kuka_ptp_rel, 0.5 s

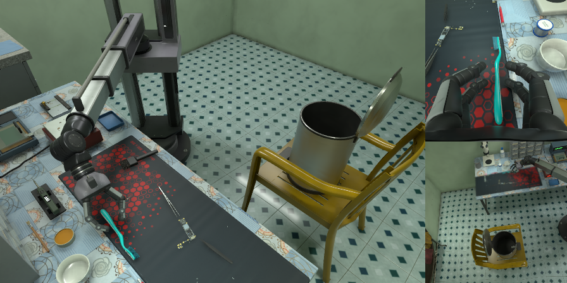R joints 1 198 184 37 -56 37, 1052 106 738, 57 49 -67, 65 -76 0, 32, tips 18 -24 147, 18 24 146, -18 24 147, -18 -24 147. Torso joints 572. Camera 1501 386 1457, -74 1 -68, 1 100 0

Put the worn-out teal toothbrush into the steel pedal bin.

PTP_REL {A1 -0.12, A2 0.6, A3 0.6, A4 -1.18, A5 -0.50, A6 0.59}
GRIP(32.0)
